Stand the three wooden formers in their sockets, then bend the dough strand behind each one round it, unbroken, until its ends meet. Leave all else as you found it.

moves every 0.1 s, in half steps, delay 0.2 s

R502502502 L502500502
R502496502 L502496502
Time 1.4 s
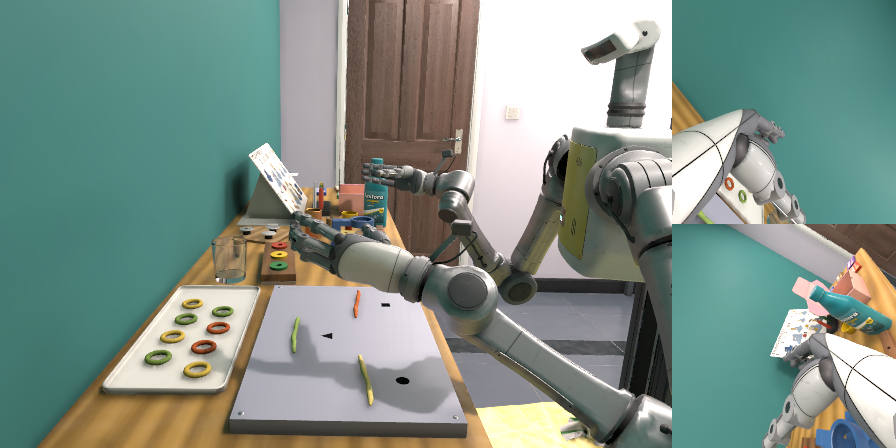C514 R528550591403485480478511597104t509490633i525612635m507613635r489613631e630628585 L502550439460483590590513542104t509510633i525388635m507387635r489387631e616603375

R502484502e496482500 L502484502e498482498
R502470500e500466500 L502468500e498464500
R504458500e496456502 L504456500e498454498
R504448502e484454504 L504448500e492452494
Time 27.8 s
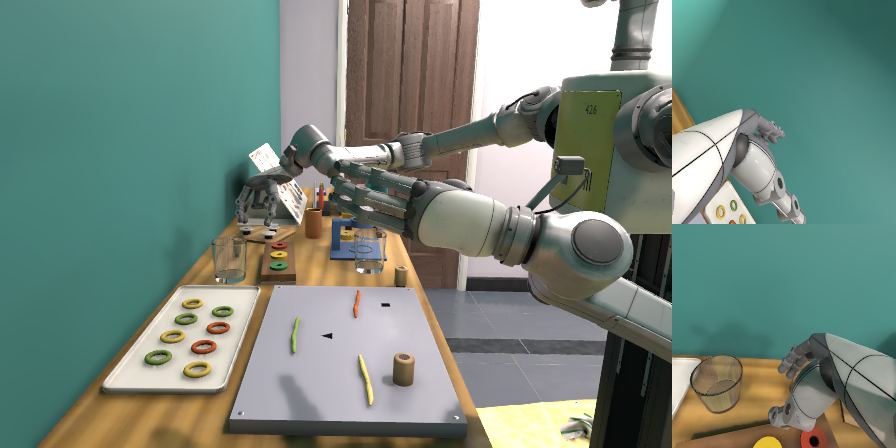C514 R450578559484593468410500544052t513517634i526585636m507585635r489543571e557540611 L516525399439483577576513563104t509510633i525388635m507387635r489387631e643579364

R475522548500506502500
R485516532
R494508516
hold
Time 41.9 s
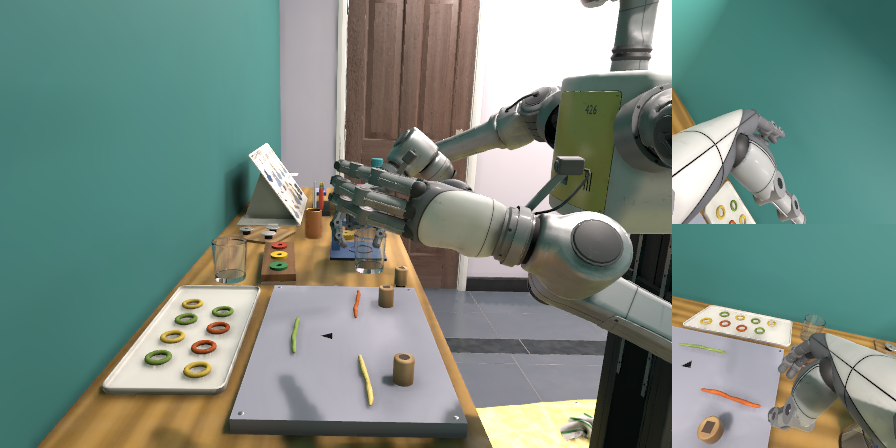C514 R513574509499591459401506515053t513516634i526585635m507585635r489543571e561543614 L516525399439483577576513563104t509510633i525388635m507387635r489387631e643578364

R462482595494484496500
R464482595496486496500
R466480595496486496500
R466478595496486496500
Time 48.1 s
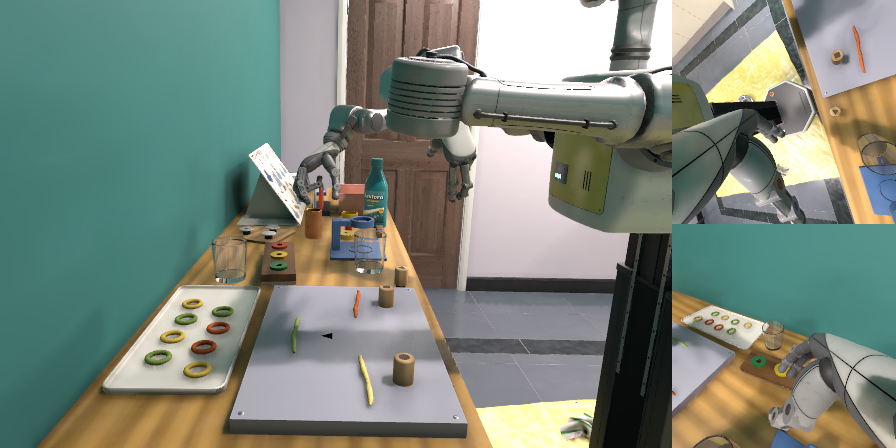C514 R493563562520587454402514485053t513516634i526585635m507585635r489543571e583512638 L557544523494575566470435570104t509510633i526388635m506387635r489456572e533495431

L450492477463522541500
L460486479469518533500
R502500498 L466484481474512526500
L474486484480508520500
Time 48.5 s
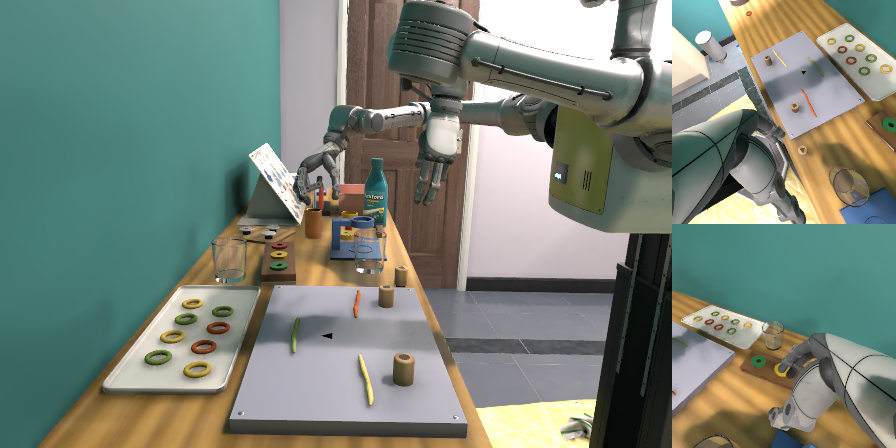C514 R493563562520587454402514485053t513516634i526585635m507585635r489543571e583512638 L545544517478587545506455589104t509510633i526388635m506387635r489456572e537480440

L484490490486506514500
L494494494492502508500
L500500496498500504500
hold
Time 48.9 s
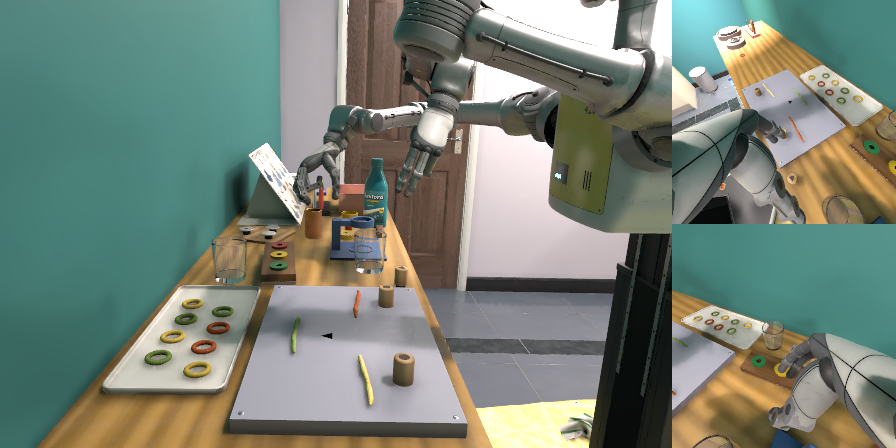C514 R493563562520587454402514485053t513516634i526585635m507585635r489543571e583512638 L539541514469588535517469594104t509510633i526388635m506387635r489456572e538474444

hold
hold
hold
hold
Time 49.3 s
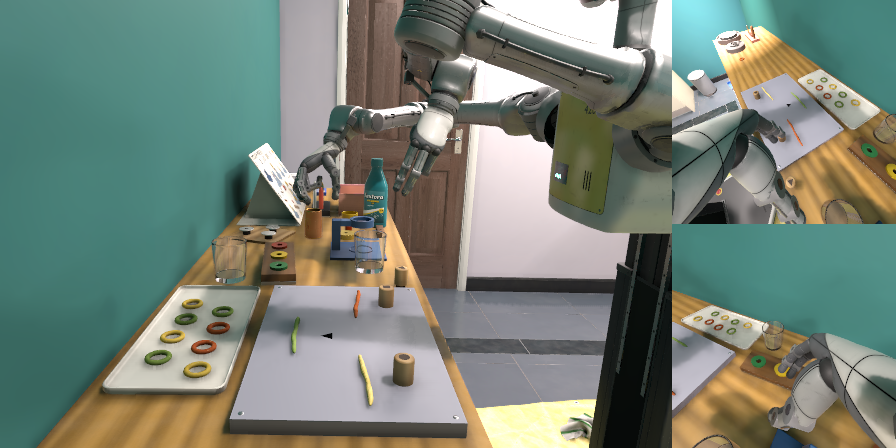C514 R493563562520587454402514485053t513516634i526585635m507585635r489543571e583512638 L538541514468588535517470594104t509510633i526388635m506387635r489456572e538474444

L506502498
hold
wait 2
L504514496496504500500t501495501i500504501m500503500e506486506
L506530496492508502500t501491501i500508501m500507500e510478516
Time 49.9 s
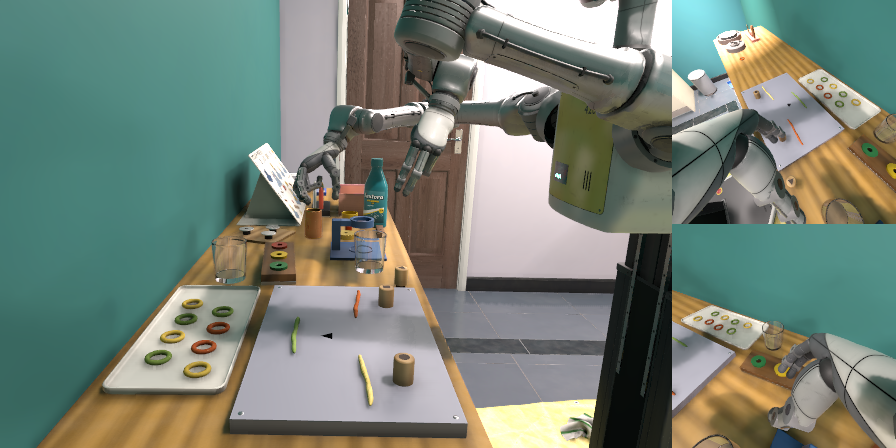C514 R493563562520587454402514485053t513516634i526585635m507585635r489543571e583512638 L539541514468588535517470594104t509510633i526388635m506387635r489456572e538474444

L508548498488514502500t502489500i500510500m500510500e504496524
L510564498486520502500t502490500i500510500m500511500
L512578496482524504500t502491500i500509500m500510500
L512588496478528504500t502491500i500510500m500510500
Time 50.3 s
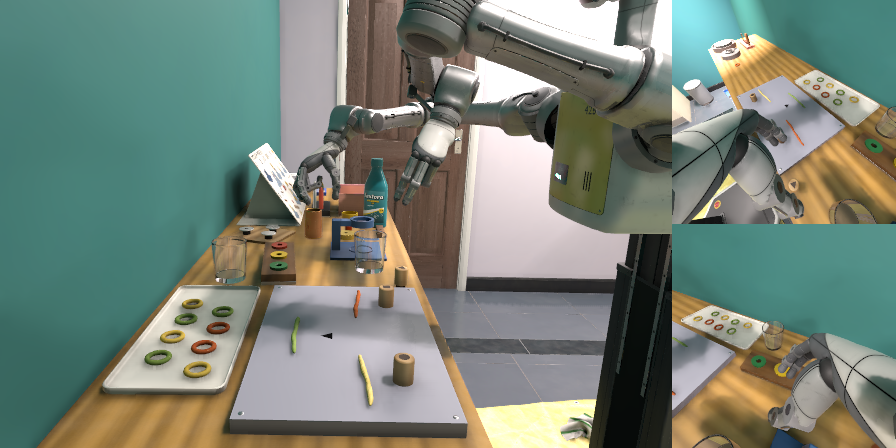C514 R493563562520587454402514485053t513516634i526585635m507585635r489543571e583512638 L540551514470590530527478594082t511498634i526400636m506398635r489456572e539474449

L514592498478528504500t502490500i500510500m500510500
L514592498480528504500t501491500i500509500m500511500
L512584498482524502500t500490499i499504499m500505499r500500499
L510574496486516502500t500502500i500500499m501500500
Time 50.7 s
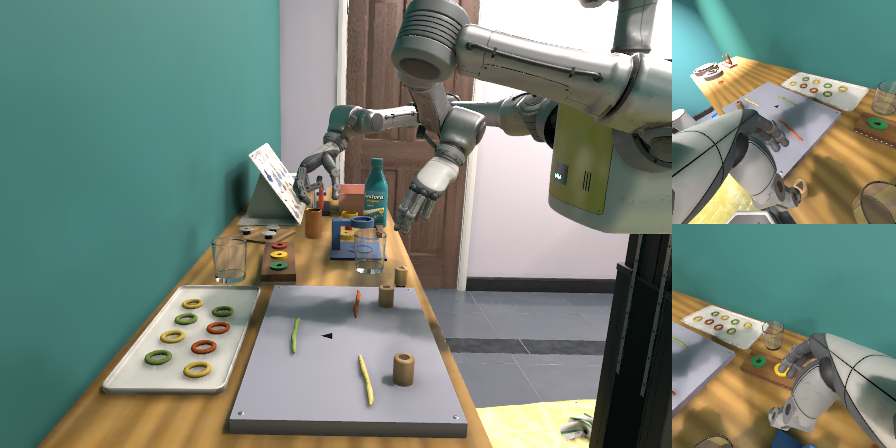C514 R493563562520587454402514485053t513516634i526585635m507585635r489543571e583512638 L542571513473594521547494588058t513486634i526412636m506412635r489456572e539483460

L506554496492510502500t500501500i500501500m500501500
L506536498t500491499i500506500m500506499
L504518498t502473495i499514498m500513497r500500497
Lt500499500i500501500m500500501r500500501
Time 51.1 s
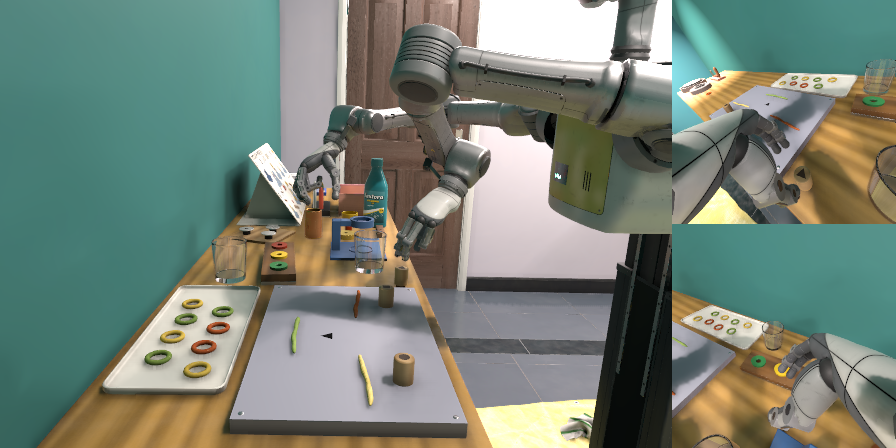C514 R493563562520587455402514485053t513516634i526585635m507585635r489543571e583512638 L544583513473595517555501584050t513482634i525416635m507415635r489456571e539491466

Lt498511502i501495501
Li501493501
Lm500498500
L502504498
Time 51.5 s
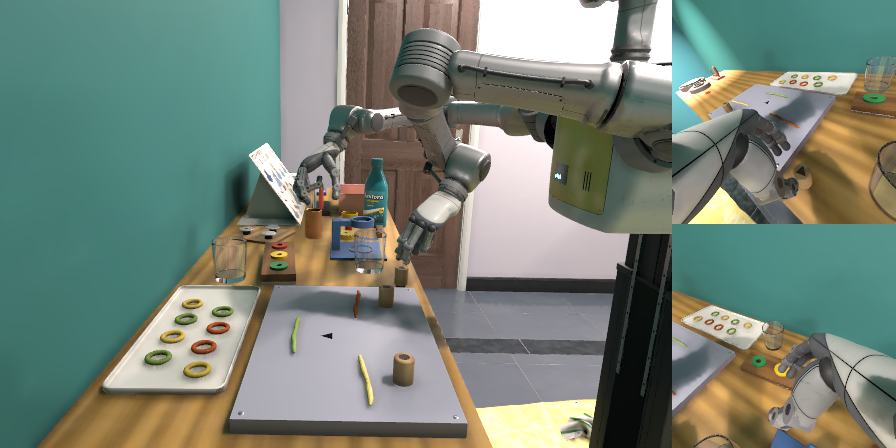C514 R493563562520587454402514485053t513516634i526585635m507585635r489543571e583512638 L544584513473595517555500584049t513481634i526416635m507416636r489456572e539491466

L498514502
L492524506t501496500i500502500m500502500
L492528506i500501500m500501500
L492530506t501491499i499503500m500503500r500500499
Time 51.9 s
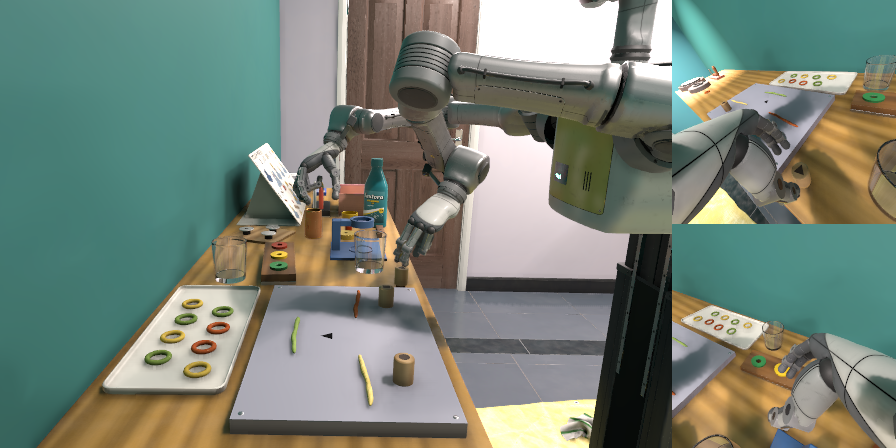C514 R493563562520587454402514485053t513516634i526585635m507585635r489543571e583512638 L543587514473595517555500584050t513482635i526416635m507416635r489456572e539493467

L494530504t500499500i500501500m500501500
L498530502t500497500i500502500m500502500
L500526500t500503500
L498522500r500500501
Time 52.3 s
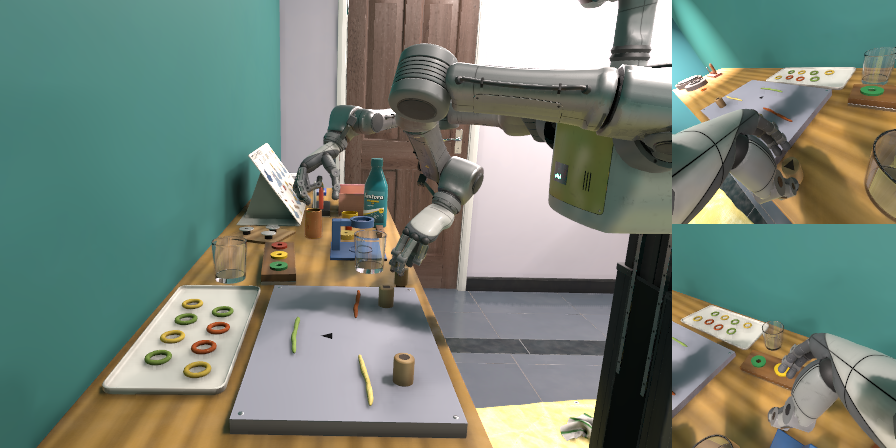C514 R493563562520587454402514485053t513516634i526585635m507585635r489543571e583512638 L541593515473595517555500584043t514477634i526418635m507418635r489456571e539498468

hold
L502504498
Lt500498500i500501500m500502500
Lt501495500i500505500m500505500
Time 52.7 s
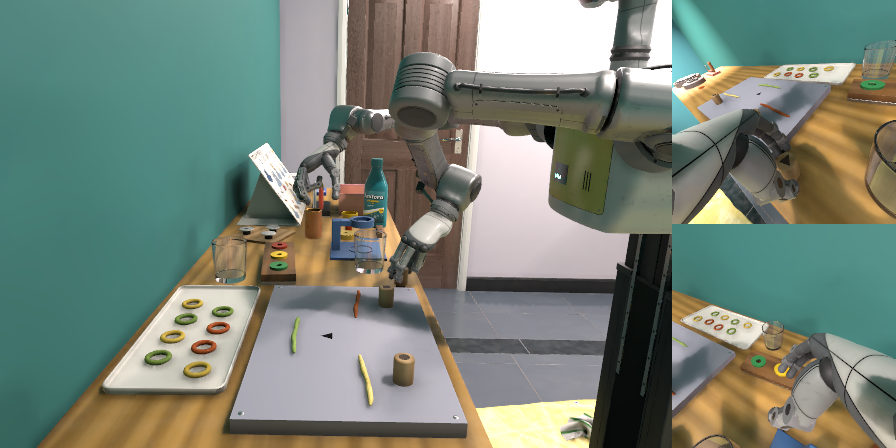C514 R493563562520587454402514485053t513516634i526585635m507585635r489543571e583512638 L541596515473595517555500584044t514479634i526419635m507419635r489456572e539500469

Lm500505500
Lt501496500i500505500m500505500
Lt501496500i500505500m500505500
Li500505500m500505500
Lt501496500i500505500m500505500
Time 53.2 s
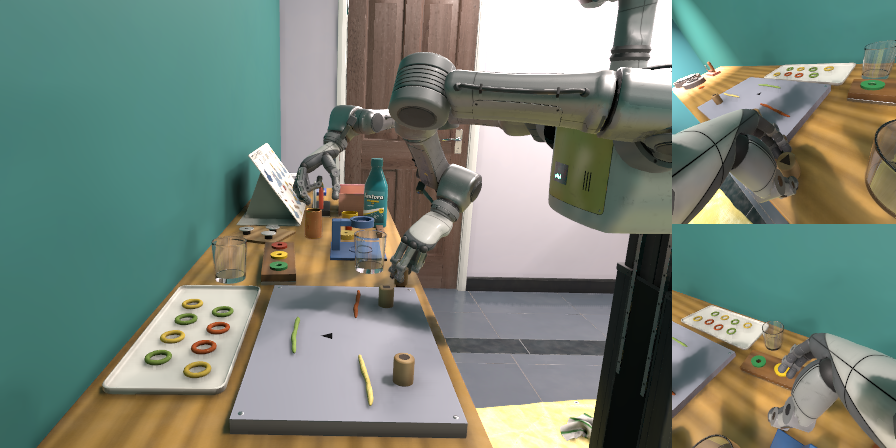C514 R493563562520587454402514485053t513516634i526585635m507585635r489543571e583512638 L541596515473595517555500584033t515474634i526425635m507425635r489456572e539500469

Lt501496500i500505500m500505500
Lt500501500i500501500m500505500
L502502498t500497499i500502499m500501499
Lt501487497i499505498m500504498r500500497
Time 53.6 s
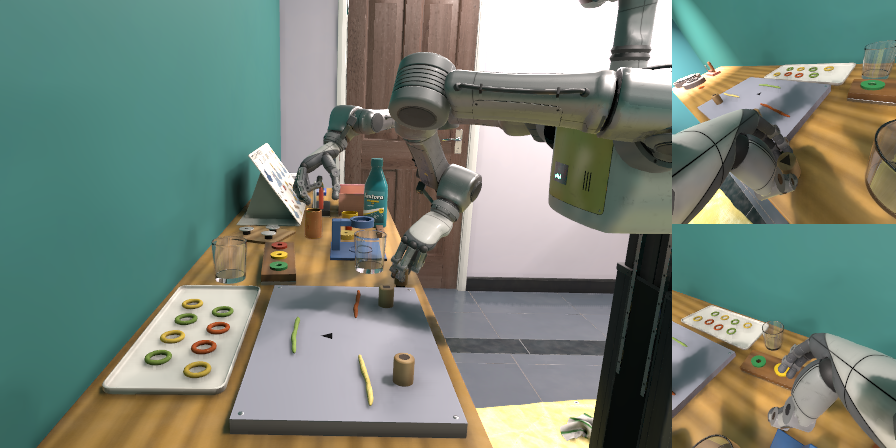C514 R493563562520587454402514485053t513516634i526585635m507585635r489543571e583512638 L541596515473595517555500584025t515471634i526430636m507431636r489456572e539500469

Lt502482495i499507498m500505497
Lt501484496m500506498r500500497
Lt501485496i499508498r500500497
Lt501486496m500507497r500500497
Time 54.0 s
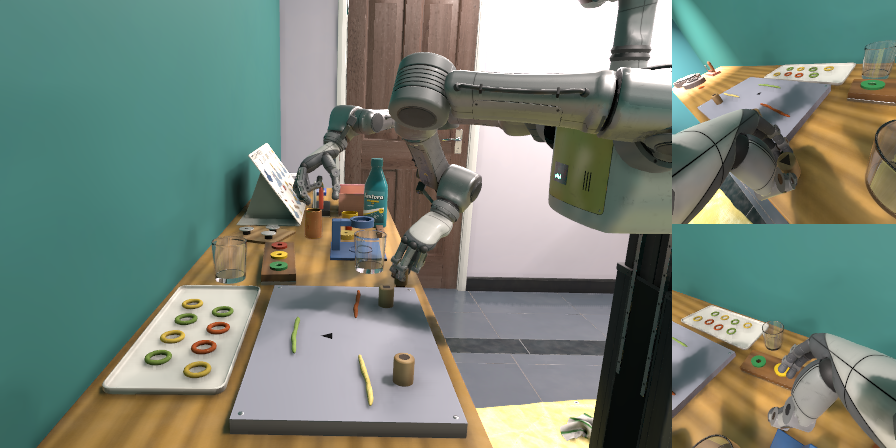C514 R493563562520587454402514485053t513516634i526585635m507585635r489543571e583512638 L541596515473595517555500584022t515469634i526430635m507432635r489456569e539500469

Lt501485496i498509498r500500497
Lt501484496r500499497
L502498498t501484495m499507497r500499497
L502484498t501483495r500499497
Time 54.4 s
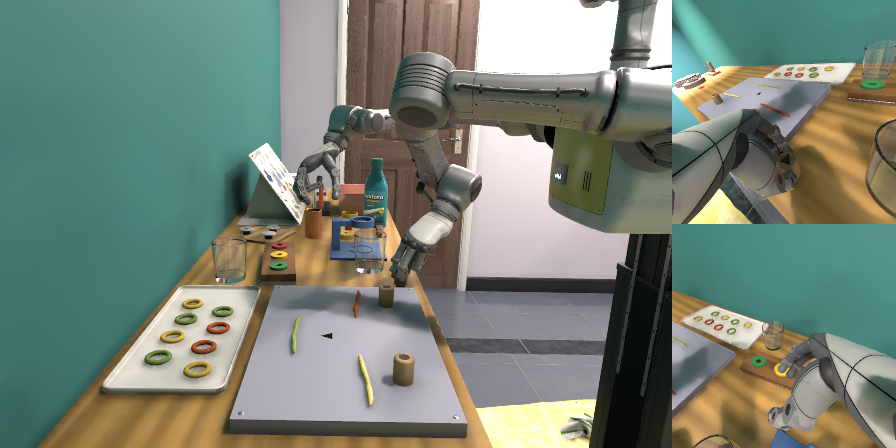C514 R493563562520587454402514485053t513516634i526585635m507585635r489543571e583512638 L541596515473595517555500584022t515470634i526430635m507432635r489456565e539500469

L502468496t501483495i499509497m500508497r500499497
L498446488t501483495i499510497
L492430476500502500500t501482495r500499499
L479432450500504498500t501481495i498510497m499509497r500499499
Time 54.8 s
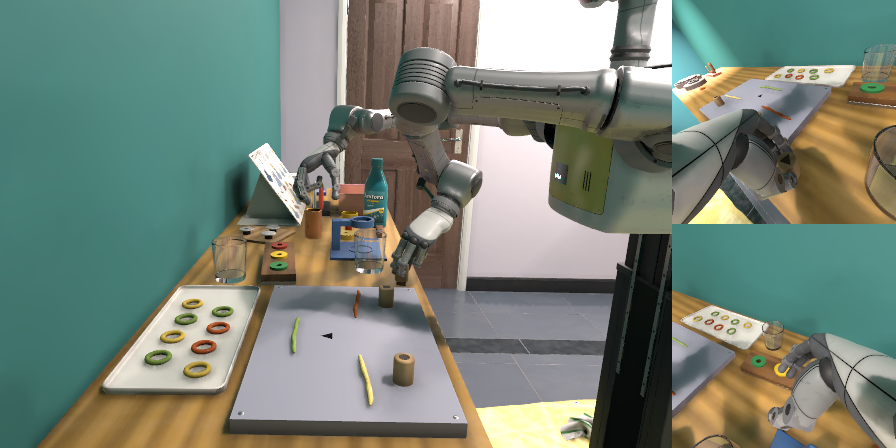C514 R493563562520587454402514485053t513516634i526585635m507585635r489543571e583512638 L541591515473595517555500584022t515469634i526430635m507432635r489454561e539494467

L467442425500506496500t501480494i498511497
L460456409500508496500t501480494
L458468401498508498500t501480494m500509496
L456484401498508498500t501480494
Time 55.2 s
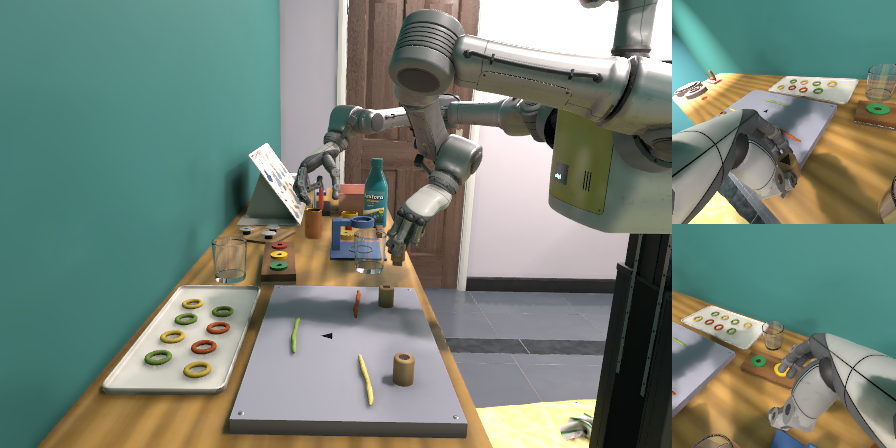C514 R493563562520587454402514485053t513516634i526585635m507585635r489543571e583512638 L535577502476595518558499582022t515469634i526431635m506432635r489453560e537481447

L456498399500508498500t501480494
L456510399500508500500t501480494
L458518399500510500500t501480494
L458522399500510502500t501480494
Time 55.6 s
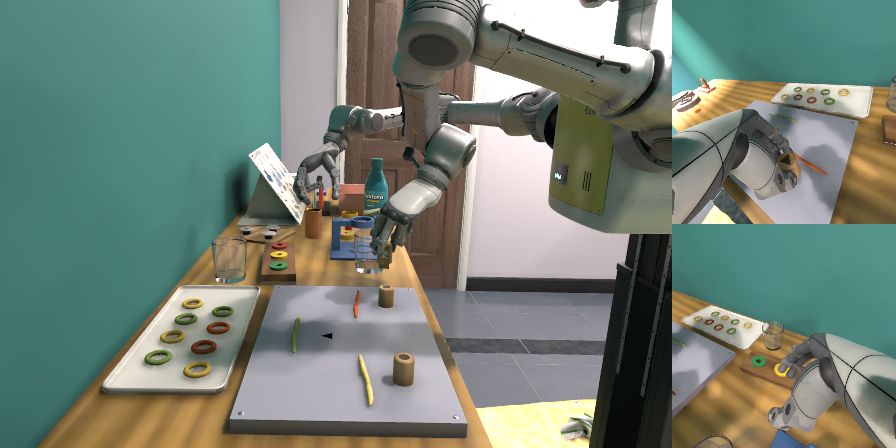C514 R493563562520587454402514485053t513516634i526585635m507585635r489543571e584512638 L525574481479596520563498577022t515469634i526431635m507432635r489453560e538476422

L458522399500510504500t501480494e530494403
L458522399500510504500t501480494
L458520403500508504500t501480494
L465528415500506504500t501480494
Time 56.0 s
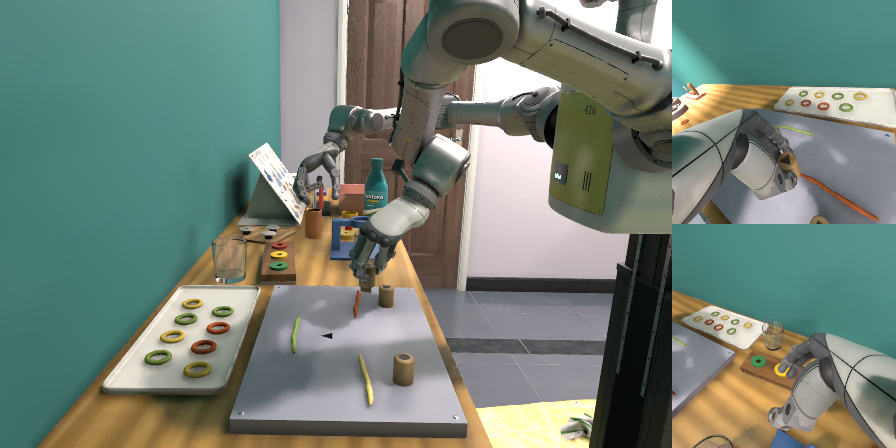C514 R493563562520587454402514485053t513516634i526585635m507585635r489543571e584512638 L515578459479595522569499572022t515469634i526431635m507432635r489453560e545476400

L471534430500504504500t501480494
L481532452t501480494
L489524470t501480494
L498514486t501480494
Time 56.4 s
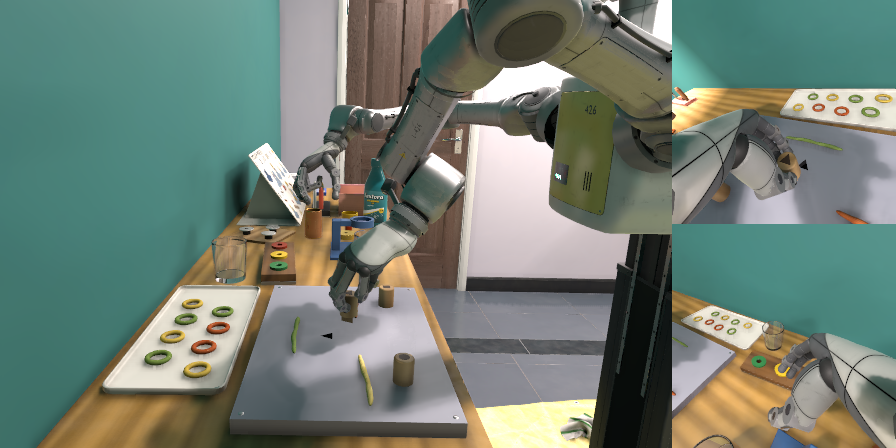C514 R493563562520587455402514485053t513516634i526585635m507585635r489543571e584512638 L508585442478595523573500569022t515469634i526431635m507432635r489453560e550479387

L500504496t501480494
Lt501480494
Lt501480494
Lt501480494
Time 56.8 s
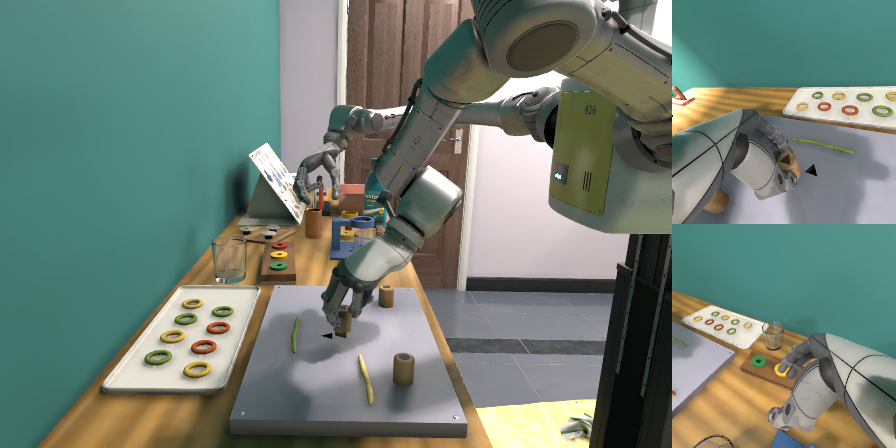C514 R493563562520587455402514485053t513516634i526585635m507585635r489543571e584512638 L506587439478595523572500569022t515469634i526431635m507432635r489453560e550481386

Lt501480494
Lt501480494
Lt500480494
Lt500480494
Lt500480494
Lt500480494
Lt500480494
L500502502t500480494
L496502506t500480494
L494502508500502500500t500480494
L494504508t500480494
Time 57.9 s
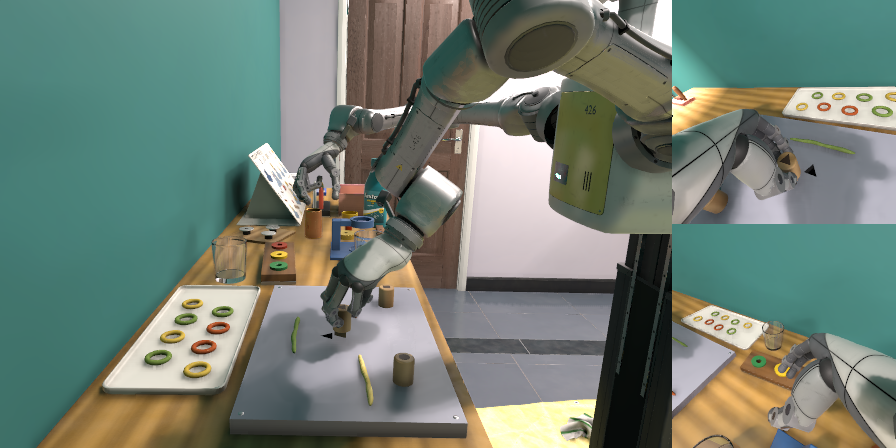C514 R493563562520587455402514485053t513516634i526585635m507585635r489543571e584512638 L506587440478595523572500569022t515469634i526431635m507432635r489453560e550481386

L494504506t500480494
L496502506t500480494
L496502508t500480494
L494504508t500480494
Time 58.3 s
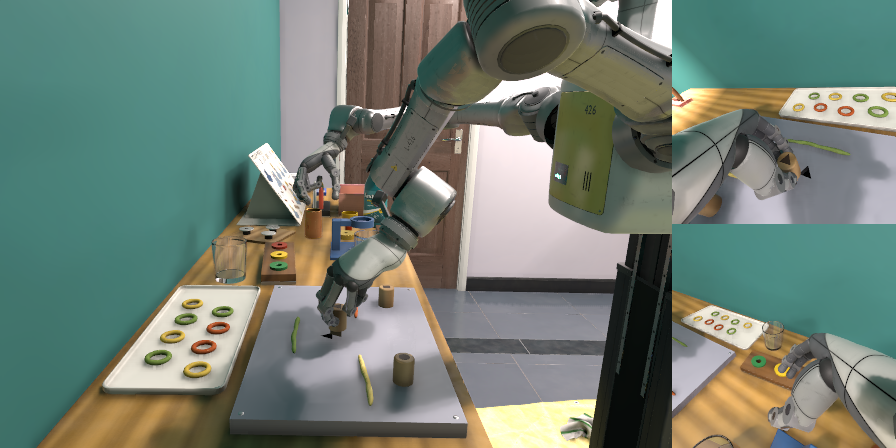C514 R493563562520587455402514485053t513516634i526585635m507585635r489543571e584512638 L504587442478595523573500568022t515469634i526431635m507432635r489453560e549481388

L494504506t500480494e494496512
L494502506t500480494
L496502508500502500500t500480494
L496502508t500480494
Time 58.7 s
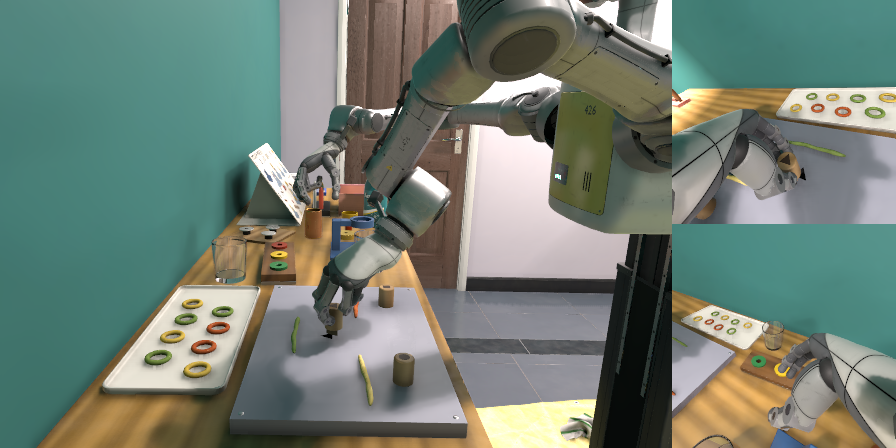C514 R493563562520587455402514485053t513516634i526585635m507585635r489543571e584512638 L502588443478595523573500568022t515469634i526431635m507432635r489453560e548481390

L494504506t500480494
L494506506t500480494
L496508504t500480494
L500510502t500480494
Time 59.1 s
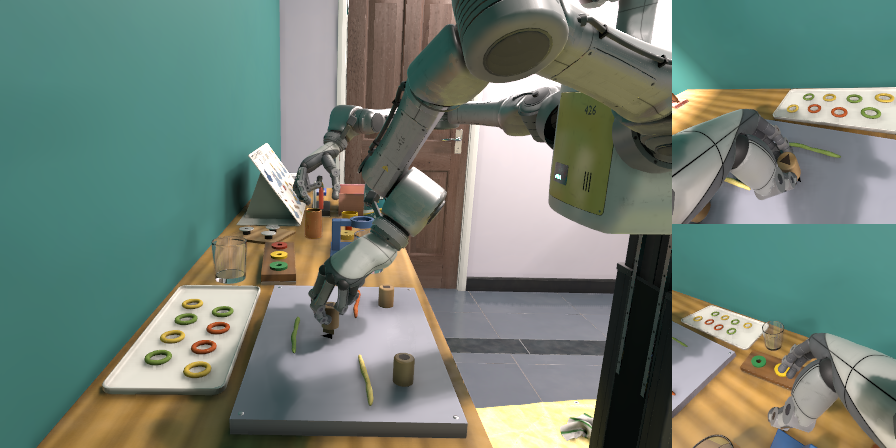C514 R493563562520587455402514485053t513516634i526585635m507585635r489543571e584512638 L501589445478595523574500568022t515469634i526431635m507432635r489453560e547482392

L502510500t500480494
L502508500t500480494
L502508500t499480494
L502508498t499480494
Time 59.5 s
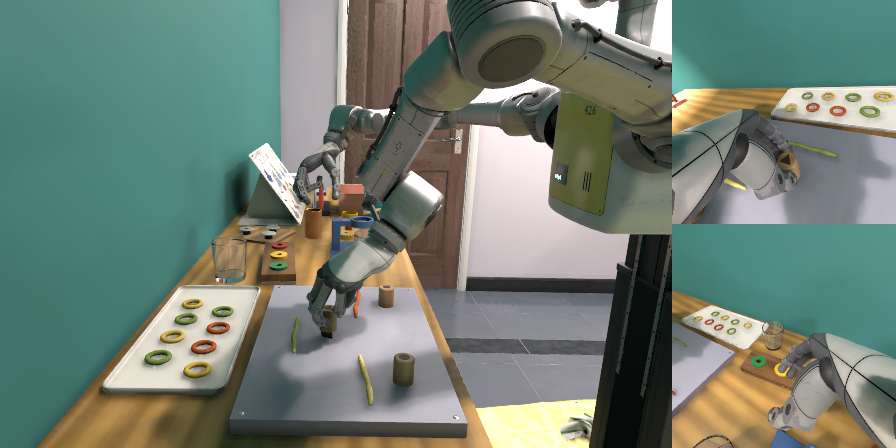C514 R493563562520587455402514485053t513516634i526585635m507585635r489543571e584512638 L500590446478595523574500568022t515469634i526431635m507432635r489453560e546483392

L502510498t499480494
L502514498t499480494m500508497
L502512500t499480494
L502510500t499480494
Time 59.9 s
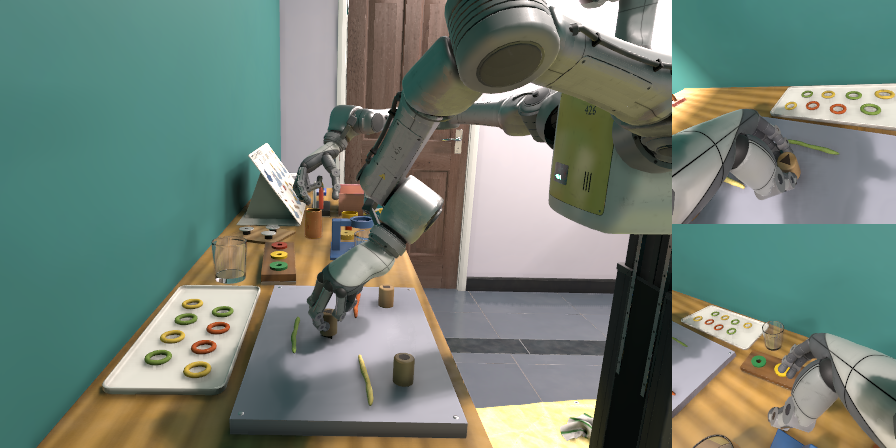C514 R493563562520587455402514485053t513516634i526585635m507585635r489543571e584512638 L501592445478595523574500568022t515469634i526431635m507432635r489453560e545485393

L502508500t499480494
Lt499480494
Lt499480494
Lt499480494
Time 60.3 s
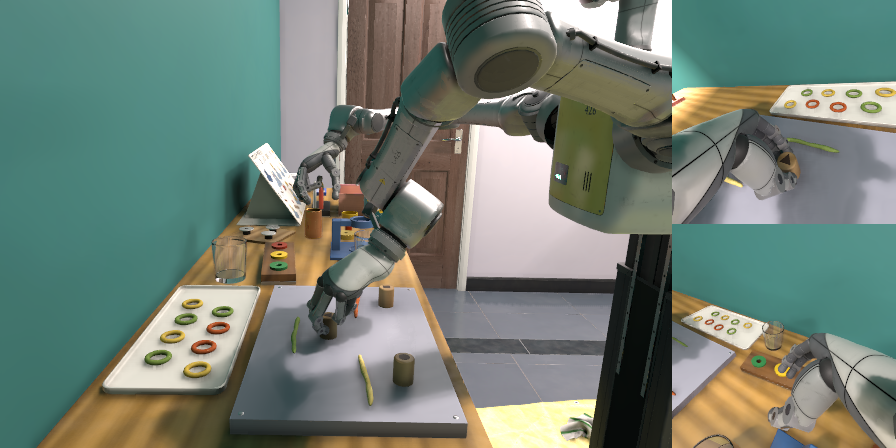C514 R493563562520587455402514485053t513516634i526585635m507585635r489543571e584512638 L501593446478595523574500568022t515470634i526431635m507432635r489453560e545486393

Lt499480494
Lt499480494
L502502500t499480494
L502500500t499490497i499506498m500504498
Lt500501500i500501500m500501500
Li500499500m500499500
hold
Lt500500499i500499500m500499500
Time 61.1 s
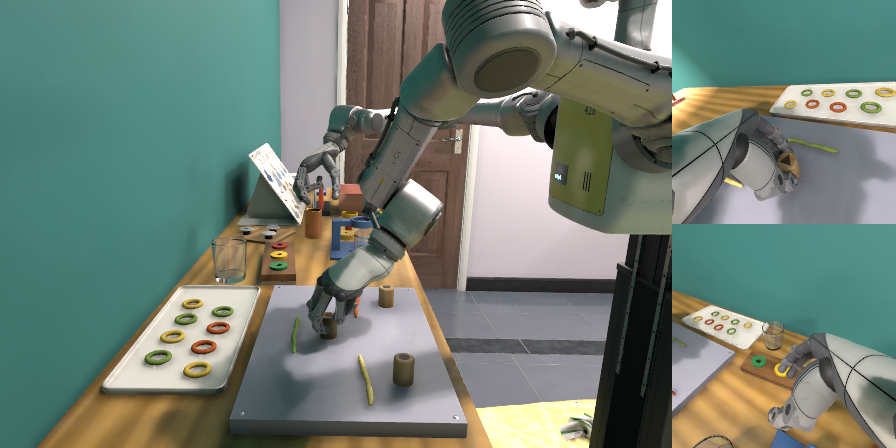C514 R493563562520587455402514485053t513516634i526585635m507585635r489543571e584512638 L500593446478595523574500568025t515472634i526430636m507431635r489453560e545486393

Lt500501500i500499500m500499500
Lt499504500i500495500m500494500r500500501
Lt499506500i500493500m500491500r500502505
Lt499504500i500495500m500493500r500501505
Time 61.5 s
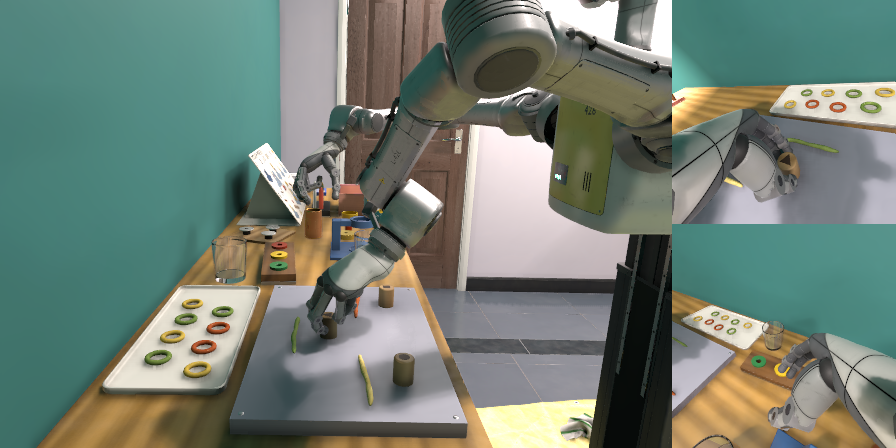C514 R493563562520587455402514485053t513516634i526585635m507585635r489543571e584512638 L500593446478595523574500568029t515473634i526427636m507428635r489453560e545486393

Lt500501500m500497500r500501506
Lr500501506
hold
Lr500501503
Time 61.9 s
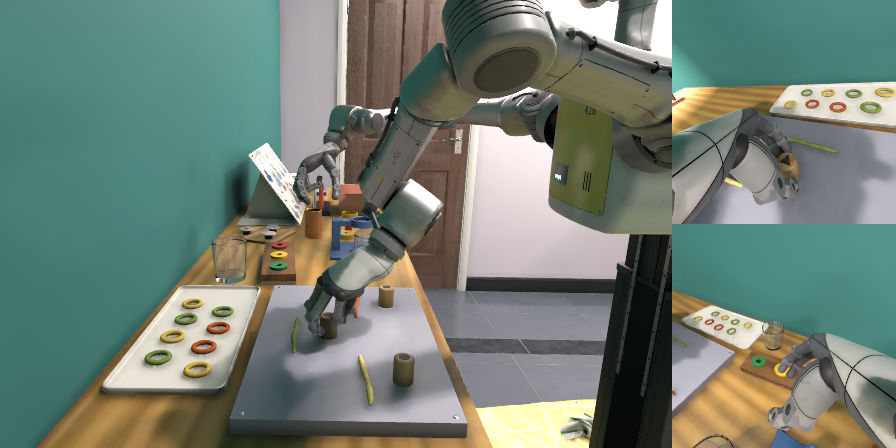C514 R493563562520587455402514485053t513516634i526585635m507585635r489543571e584512638 L501593446478595523574500568038t514477634i526422636m507422635r489455568e545486393

hold
hold
L502484498t499503500i500496500m500497500
L502466498t499507500i500493500m500493500
L498448500498496498500t498510500i500490500m500490500
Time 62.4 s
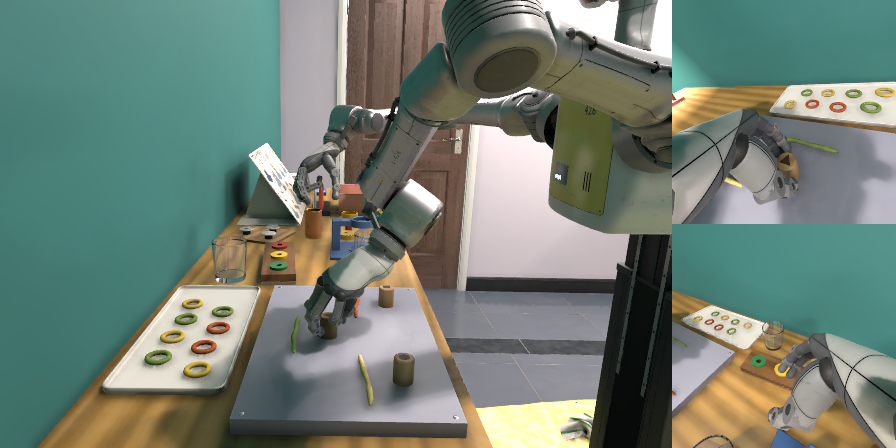C514 R493563562520587455402514485053t513516634i526585635m507585635r489543571e584512638 L500592446478595523574500568040t514477634i526421636m507421635r489456571e545485393

L492438500498488496500t498510500i500490500m500490500
L480456502496478492500m500494500
L470482503494470488500e485488536
L466500503494468486500e477502546
